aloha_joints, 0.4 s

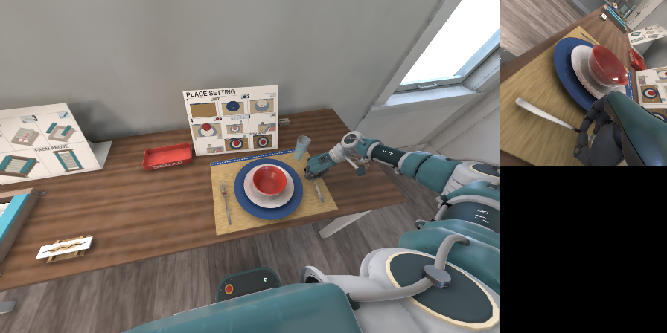R joints 54 71 -82 76 -52 62 76, 444 -367 27, 2 2 -100, 5 100 2, 0, tips 18 37 106, 20 51 108, 7 44 66, -10 42 59, -22 41 53. Torso joints 754. Base. Camera 124 -21 665, 56 -12 -82, -21 -98 0
[0.938, 1.231, -1.440, 1.318, -0.905, 1.079, 1.332, 0.00, 0.018, 0.037, 0.106, 0.020, 0.051, 0.108, 0.007, 0.044, 0.066, -0.010, 0.042, 0.059, -0.022, 0.041, 0.053, 0.754, 0.000, 0.000, 0.000]

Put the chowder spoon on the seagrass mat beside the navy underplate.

[0.927, 1.220, -1.440, 1.301, -0.900, 1.074, 1.317, 0.00, 0.018, 0.039, 0.104, 0.020, 0.048, 0.106, 0.007, 0.045, 0.066, -0.010, 0.041, 0.059, -0.021, 0.041, 0.053, 0.754, 0.000, 0.000, 0.000]
